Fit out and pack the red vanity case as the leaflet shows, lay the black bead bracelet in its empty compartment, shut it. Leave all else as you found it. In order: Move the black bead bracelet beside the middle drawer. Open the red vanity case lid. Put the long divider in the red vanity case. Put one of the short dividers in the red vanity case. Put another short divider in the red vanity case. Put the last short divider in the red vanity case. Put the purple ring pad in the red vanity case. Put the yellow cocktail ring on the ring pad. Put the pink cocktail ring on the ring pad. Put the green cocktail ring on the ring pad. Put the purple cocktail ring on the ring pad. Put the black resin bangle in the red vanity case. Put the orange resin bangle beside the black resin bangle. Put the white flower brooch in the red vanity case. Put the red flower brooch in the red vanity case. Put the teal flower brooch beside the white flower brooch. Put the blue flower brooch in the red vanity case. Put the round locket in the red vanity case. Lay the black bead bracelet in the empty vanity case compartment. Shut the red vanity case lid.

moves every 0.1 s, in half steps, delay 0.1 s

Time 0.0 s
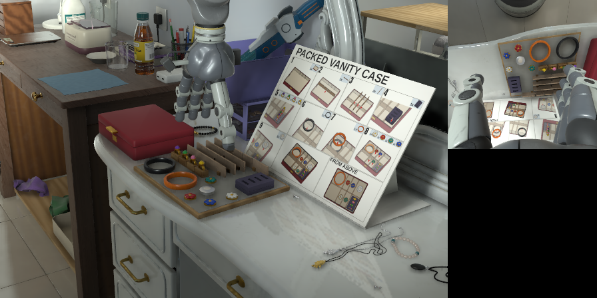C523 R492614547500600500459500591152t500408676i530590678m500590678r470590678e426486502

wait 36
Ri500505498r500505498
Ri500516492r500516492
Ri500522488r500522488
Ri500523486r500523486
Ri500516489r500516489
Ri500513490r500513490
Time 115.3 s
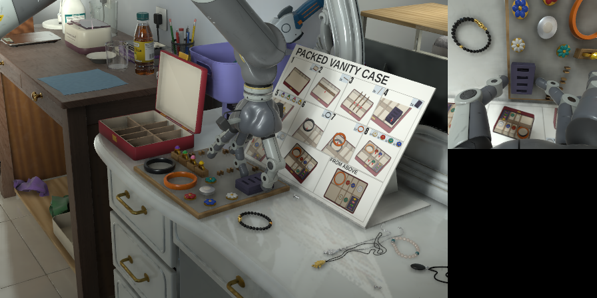C523 R517644550500600500443500582055t500459676i530624657m500538678r470622659e458514500

hold
hold
hold
hold
hold
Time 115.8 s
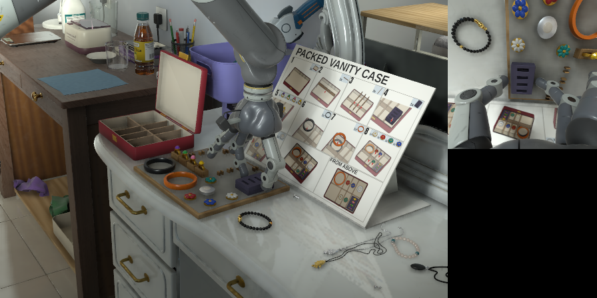C523 R517644550500600500443500582055t500459676i530624657m500538678r470622659e458514500

hold
hold
hold
hold
Rt500506500m500494500r500502498
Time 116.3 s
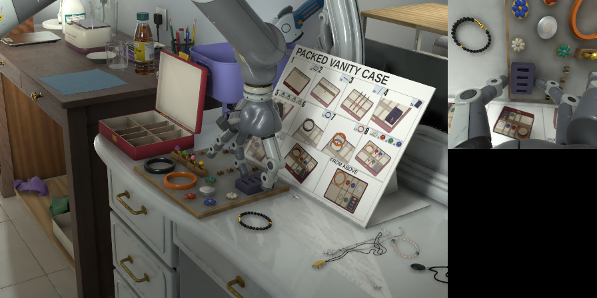C523 R517644550500600500443500582055t500459676i530624657m500538678r470622659e458514500

Rt500512500m500489500
Rm500489500
Rt500502500m500497500
Rt500503499i500496504m500493498r500501499
Rt500506498i500493506m500488496r500497503
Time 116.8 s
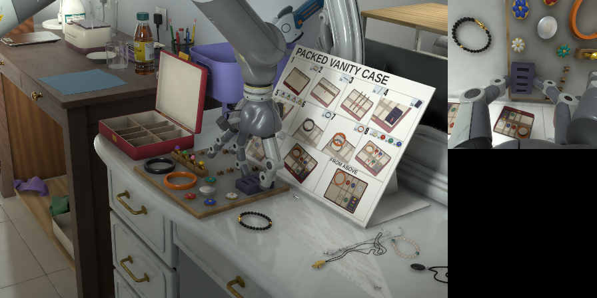C523 R517644550500600500443500582043t500465676i530624657m500532678r470621661e458514500

Rt500507498m500488496r500493505
Rt500510498i500492506m500486497r500492506
Ri500492506m500487497r500492506
Ri500492506r500492505
Rt500509498i500492505r500492505
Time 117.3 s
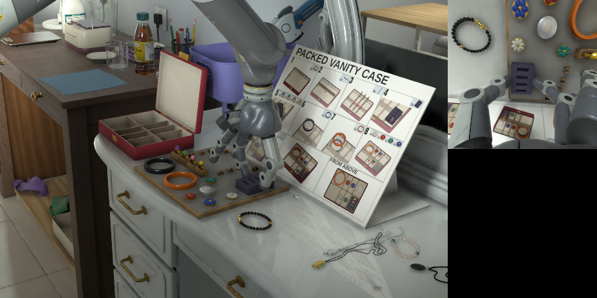C523 R517644550500600500443500582041t500466676i530613666m500531678r470612668e458514500

Ri500492505r500495503
R500496500i500492505r500494503
R500486500i500492505
R500474500r500495503
R500462500r500495502
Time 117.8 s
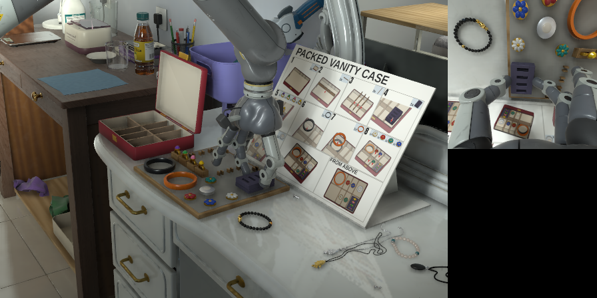C523 R517642550500600500443500582041t500466676i530601674m500531678r470601673e457513500

R500454500
R499450498
R500458500r500497501
R500478500
hold
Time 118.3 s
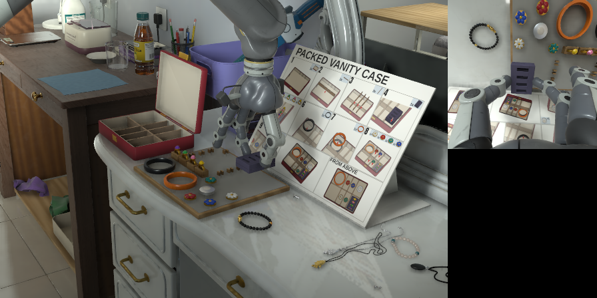C523 R517630550500600500443500582041t500466676i530599675m500531678r470595676e453507498

hold
hold
hold
hold
hold
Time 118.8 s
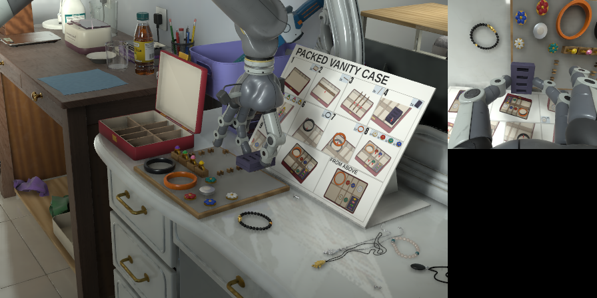C523 R517630550500600500443500582041t500466676i530599675m500531678r470595676e453507498

hold
hold
hold
hold
hold
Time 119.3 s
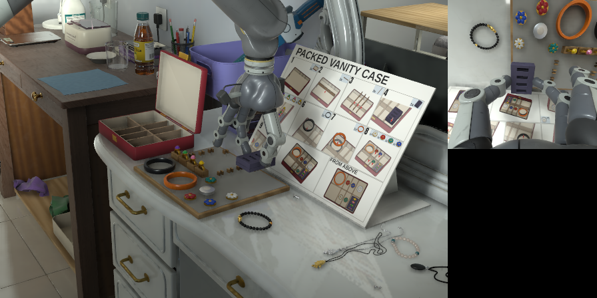C523 R517630550500600500443500582041t500466676i530599675m500531678r470595676e453507498

hold
hold
hold
hold
R473498521
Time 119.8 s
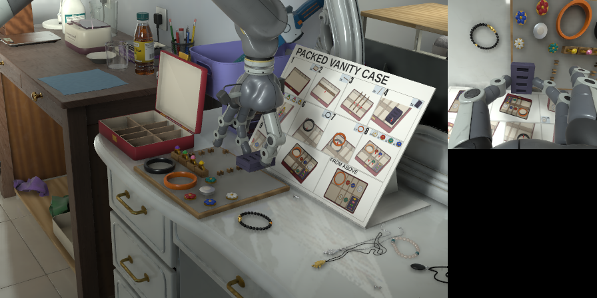C523 R517630550500600500443500582041t500466676i530599675m500531678r470595676e453507498

R447496543
R430492557500502500500
R425492561
R424494562
R424494562
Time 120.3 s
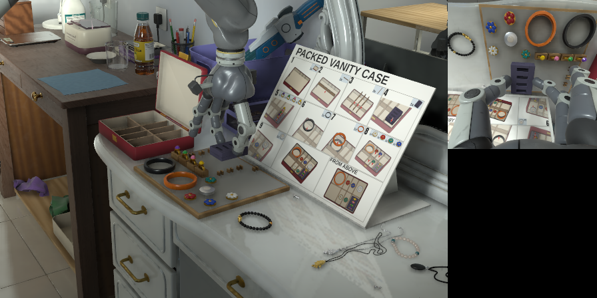C523 R501629563500600500444500583041t500466676i530599675m500531678r470595676e447503503

R424494562498500501500
R424492562
R424494562500502500500
R424494562
R424492562
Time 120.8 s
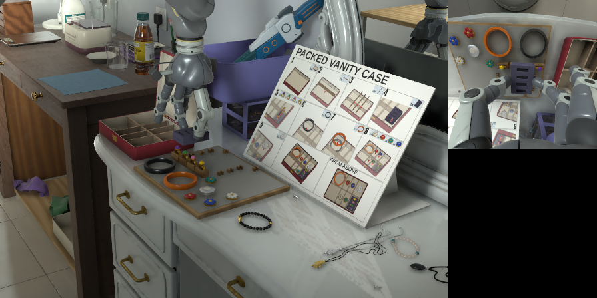C523 R477627583500600499445501584041t500466676i530599675m500531678r470595676e437498515

R424492562499500503500
R424494562
R426498562500502500500
R432510556
R443524544
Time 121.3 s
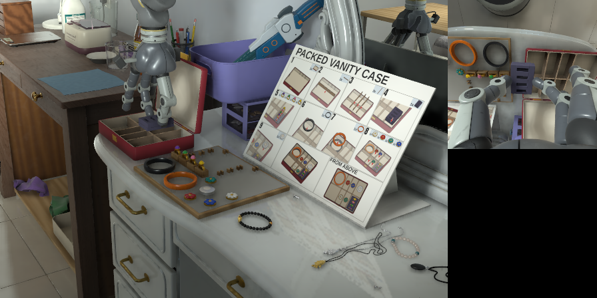C523 R456627599500600499446501584041t500466676i530599675m500531678r470595676e430499525

R468540524
R491546508
R500528500
R502508499
hold
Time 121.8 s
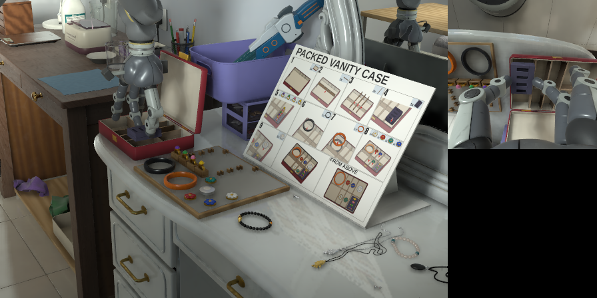C523 R452635603500600499446501584041t500466676i530599675m500531678r470595676e431503530

hold
R500500500
hold
hold
hold
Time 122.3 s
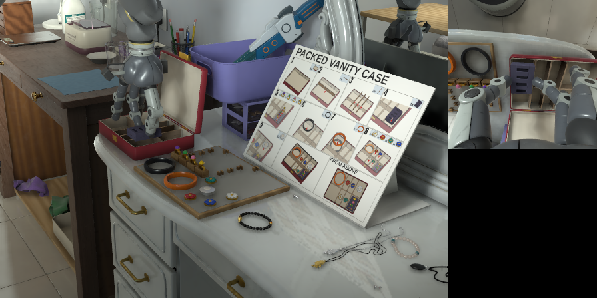C523 R452635603500600499446501584041t500466676i530599675m500531678r470595676e431503530

hold
hold
hold
hold
hold
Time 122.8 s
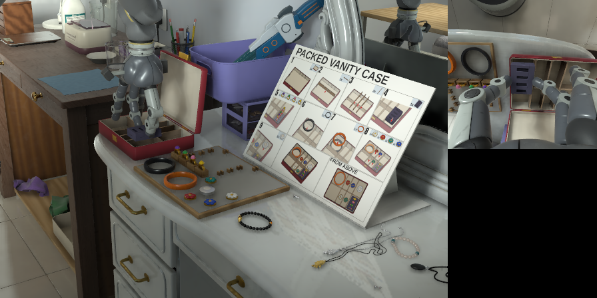C523 R452635603500600499446501584041t500466676i530599675m500531678r470595676e431503530

hold
R500512500e508508502
R499522498e509512506
R500524500e506512508
R498520501e505510507
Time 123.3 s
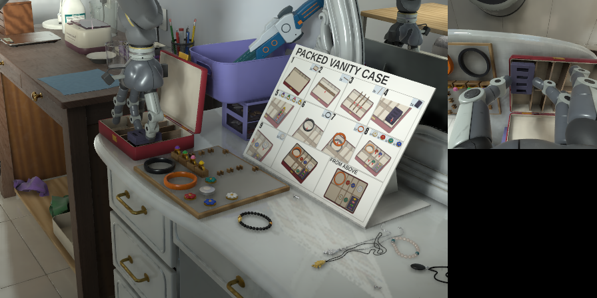C523 R452638603500600499446501584041t500466676i530599675m500531678r470595676e432504531

Re502506503
R502502499
hold
hold
hold
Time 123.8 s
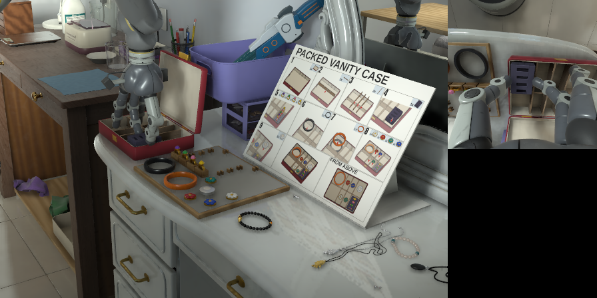C523 R452640603500600499446501584041t500466676i530599675m500531678r470595676e433506532

R500500500499500498500t500505499m500492498
Rt500501500m500499500
Rt500499500m500501500
Rt500497500m500502500
Rt500496500m500503500
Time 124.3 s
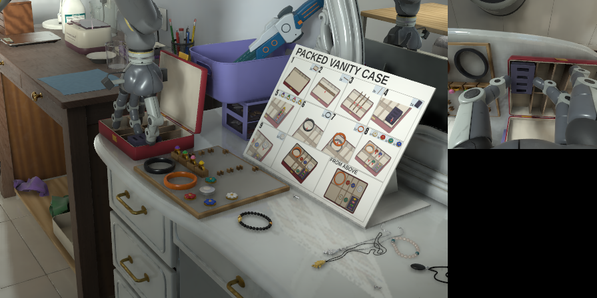C523 R452640603500600498446501584044t500465676i530599675m500533678r470595676e432506532

Rt500495500i500505497m500504500r500505497
Ri500514491m500504500r500517491
Rt500498500i500515491r500520488
Ri500515490r500517490
Ri500513490r500513491
